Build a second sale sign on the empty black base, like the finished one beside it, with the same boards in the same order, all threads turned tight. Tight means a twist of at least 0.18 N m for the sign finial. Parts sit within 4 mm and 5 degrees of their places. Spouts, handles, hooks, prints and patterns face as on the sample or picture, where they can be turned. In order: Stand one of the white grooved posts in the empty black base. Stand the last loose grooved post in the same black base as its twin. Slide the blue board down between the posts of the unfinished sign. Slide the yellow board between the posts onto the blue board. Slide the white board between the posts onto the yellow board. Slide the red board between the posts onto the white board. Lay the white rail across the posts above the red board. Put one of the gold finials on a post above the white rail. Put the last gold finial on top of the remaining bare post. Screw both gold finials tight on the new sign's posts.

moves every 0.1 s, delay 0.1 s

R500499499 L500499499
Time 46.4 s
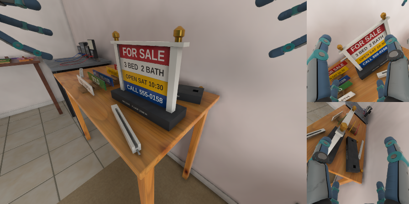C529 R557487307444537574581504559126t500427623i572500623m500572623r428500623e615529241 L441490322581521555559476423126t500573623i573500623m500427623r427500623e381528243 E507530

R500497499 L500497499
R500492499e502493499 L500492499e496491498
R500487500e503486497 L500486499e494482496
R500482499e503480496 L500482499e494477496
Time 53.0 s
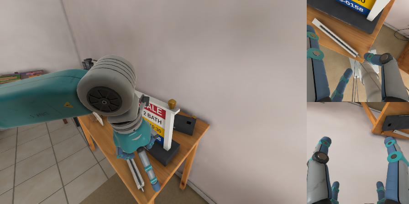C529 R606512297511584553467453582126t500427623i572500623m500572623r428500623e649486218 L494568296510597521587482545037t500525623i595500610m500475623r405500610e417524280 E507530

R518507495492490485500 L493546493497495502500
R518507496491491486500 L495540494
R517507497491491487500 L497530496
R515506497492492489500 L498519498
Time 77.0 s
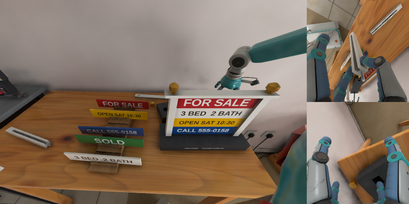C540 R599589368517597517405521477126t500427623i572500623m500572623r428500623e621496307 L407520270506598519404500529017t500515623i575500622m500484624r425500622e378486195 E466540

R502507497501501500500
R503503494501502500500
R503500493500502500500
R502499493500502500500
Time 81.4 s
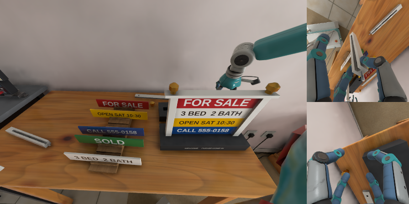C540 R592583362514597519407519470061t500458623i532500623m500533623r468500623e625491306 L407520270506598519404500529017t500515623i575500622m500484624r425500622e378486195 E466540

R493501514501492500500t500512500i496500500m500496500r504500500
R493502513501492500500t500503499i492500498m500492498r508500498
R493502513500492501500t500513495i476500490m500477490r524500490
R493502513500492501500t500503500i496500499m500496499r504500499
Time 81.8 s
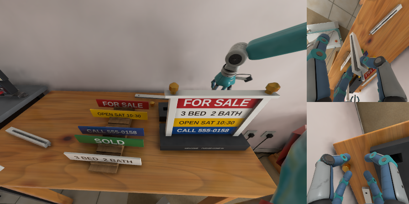C540 R589584368511597521411519459041t500471623i526500623m500525623r474500623e622493308 L407520270506598519404500529017t500515623i575500622m500484624r425500622e378486195 E466540

R493503513501492501500t500512497i488500495m500488495r512500495
R494503512501492500500t500497503i512500505m500512505r488500505
R494503512501492500500t500496502i511500504r489500504
R494503513500492501500m500512504
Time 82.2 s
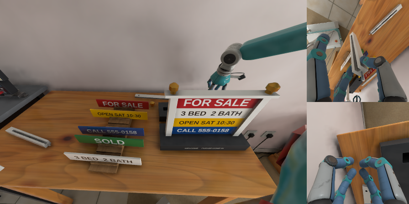C540 R585585374507597523416518448021t500480621i514500619m500514619r486500619e618496310 L407520270506598519404500529017t500515623i575500622m500484624r425500622e378486195 E466540

R493503513500492501500
R493503512501492500500
R494503511501493500500
R496503508500495501500
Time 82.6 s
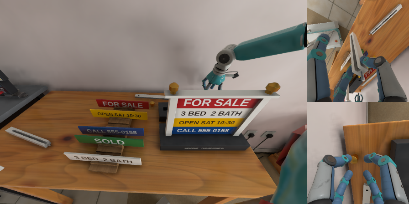C540 R582587380503597524423518438038t500474623i525500623m500525623r475500623e614499313 L407520270506598519404500529017t500515623i575500622m500484624r425500622e378486195 E466540

R497501506500496501500
R498500503
hold
hold
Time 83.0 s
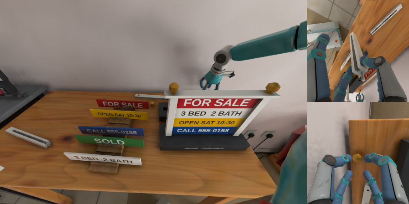C540 R580588383501597524427517434038t500474623i525500623m500526623r475500623e611501314 L407520270506598519404500529017t500515623i575500622m500484624r425500622e378486195 E466540

hold
R501502501
R501507502
R500514503
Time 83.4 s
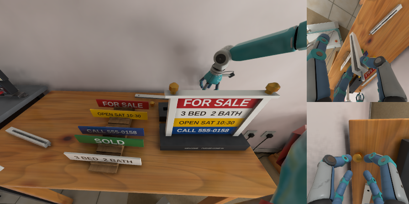C540 R581589383501597524427517434038t500474623i525500623m500526623r475500623e610501314 L407520270506598519404500529017t500515623i575500622m500484624r425500622e378486195 E466540

R500517504
R501515504500500499500
R501511503
R500507501
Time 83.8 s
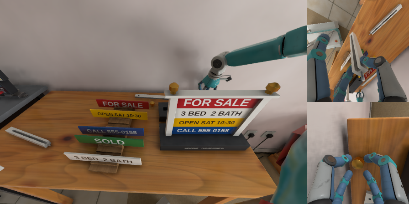C540 R581596385501597524427517434038t500474623i525500623m500526623r475500623e605506315 L407520270506598519404500529017t500515623i575500622m500484624r425500622e378486195 E466540

R500504500
hold
R501499500
hold
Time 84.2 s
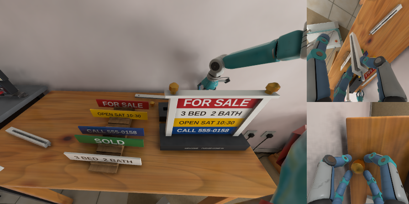C540 R580598386501597524427518434038t500474623i525500623m500526623r475500623e603508315 L407520270506598519404500529017t500515623i575500622m500484624r425500622e378486195 E466540

hold
Rt500504500i496500500m500496500r504500500
Rt500505500i495500500m500495500r505500500
Rt500505500i495500500m500495500r505500500
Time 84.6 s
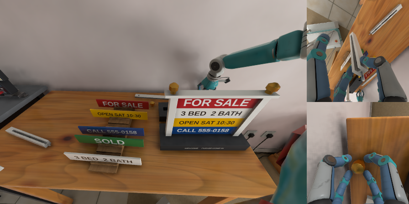C540 R581598386501597524427518434037t500475623i525500623m500525623r475500623e603508315 L407520270506598519404500529017t500515623i575500622m500484624r425500622e378486195 E466540

Rt500505500i495500500m500495500r505500500
Rt500505500i495500500m500495500r505500500
Rt500505500i495500500m500494500r505500500
Rt500501499i498500499m500498499r502500499
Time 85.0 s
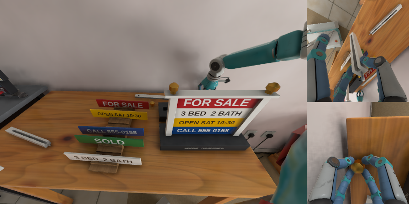C540 R581598386501597524427518434025t500482624i519500624m500519624r481500624e603508315 L407520270506598519404500529017t500515623i575500622m500484624r425500622e378486195 E466540

Rt500505497i492500496m500492496r508500496
Rt500509495i486500493m500486493r514500493
Rt500512494i483500491m500482491r517500491
R500498499t500511495i484500492m500483491r516500492
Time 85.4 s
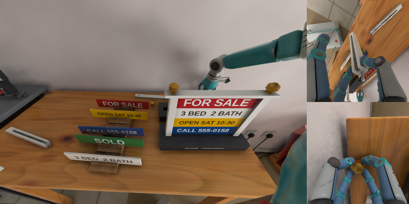C540 R581598386501597524427518434022t500483623i518500623m500518623r482500623e603508315 L407520270506598519404500529017t500515623i575500622m500484624r425500622e378486195 E466540

R500493498
R500486497500499500500
R499475494501494501500m500484492
R496466490502489501500
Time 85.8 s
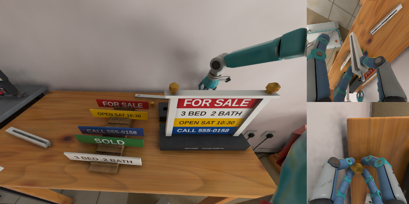C540 R580595385501597524428518433021t500483622i517500623m500518623r483500623e608504314 L407520270506598519404500529017t500515623i575500622m500484624r425500622e378486195 E466540

R492457487503485501500
R488452486504483501500
R484451485504481500500
R480452484504481500500
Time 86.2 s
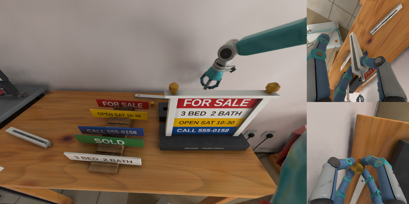C540 R577579380495596529442521421021t500483622i517500623m500518623r483500623e617494312 L407520270506598519404500529017t500515623i575500622m500484624r425500622e378486195 E466540

R476454483503481500500
R473456483503481500500
R471457483504481500500
R469459483504482500500
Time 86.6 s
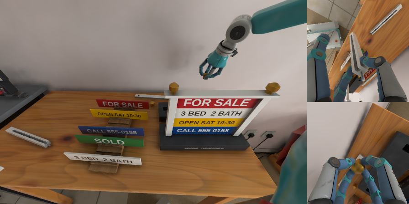C540 R567559373487594532467526409021t500483622i517500623m500518623r483500623e624480311 L407520270506598519404500529017t500515623i575500622m500484624r425500622e378486195 E466540

R467461483504482499500
R466462482504482498500
R465464481504482498500
R465466480504482499500
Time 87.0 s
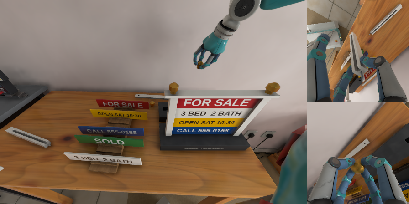C540 R551540365479592533496533406021t500483622i517500623m500518623r483500623e623470312 L407520270506598519404500529017t500515623i575500622m500484624r425500622e378486195 E466540

R464469478505481498500
R463472476505481498500
R461478473504482498500
R460483471504482497500
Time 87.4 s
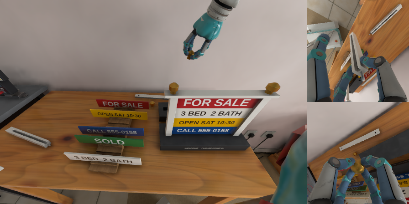C540 R538529357473590533520539410021t500483622i517500623m500518623r483500623e620470315 L407520270506598519404500529017t500515623i575500622m500484624r425500622e378486195 E466540

R458487471505482497500
R456489472505482497500
R454490473505483496500
R454491475505483496500
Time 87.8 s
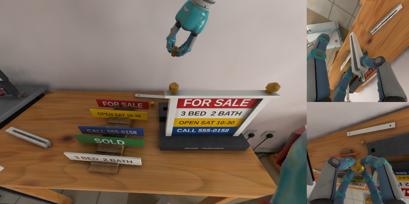C540 R519523344469589532545544422021t500483622i517500623m500518623r483500623e609477323 L407520270506598519404500529017t500515623i575500622m500484624r425500622e378486195 E466540

R453492476505482496500
R453493477505482496500
R455494479505484496500
R460496481504486496500
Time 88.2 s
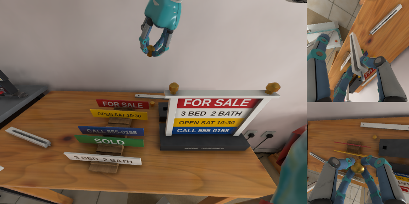C540 R496520333466589530569546443021t500483622i517500623m500518623r483500623e583483332 L407520270506598519404500529017t500515623i575500622m500484624r425500622e378486195 E466540

R472498487503490497500
R484500492502494499500 L501498499
R494500496501497500500
hold
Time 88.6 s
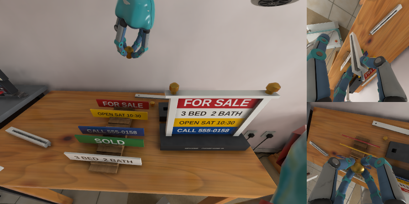C540 R486520328465589529577545455021t500483622i517500623m500518623r483500623e573484333 L407520270506598519404500529017t500515623i575500622m500484624r425500622e378486195 E466540

hold
hold
hold
R502498499
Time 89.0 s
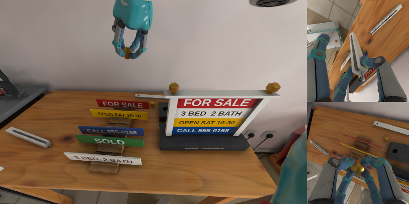C540 R485520328465589529577545455021t500483622i517500623m500518623r483500623e573484333 L407520270506598519404500529017t500515623i575500622m500484624r425500622e378486195 E466540

hold
hold
R501499500
hold
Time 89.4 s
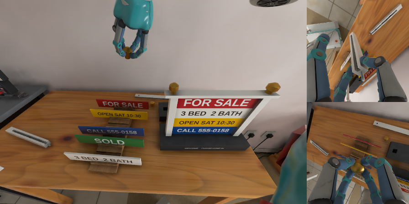C540 R486520328465589529577545455021t500483622i517500623m500518623r483500623e573484333 L407520270506598519404500529017t500515623i575500622m500484624r425500622e378486195 E466540

hold
B500500498
B500500493
B500500485
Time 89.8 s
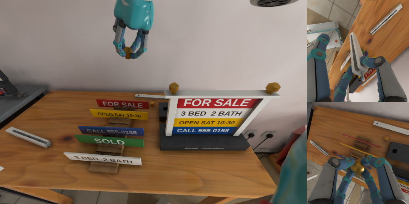C540 R486520328465589529577545455021t500483622i517500623m500518623r483500623e573484333 L407520270506598519404500529017t500515623i575500622m500484624r425500622e378486195 E466540

B500500476
L502498499 B500499469
R502498499 B500498463
B500497456
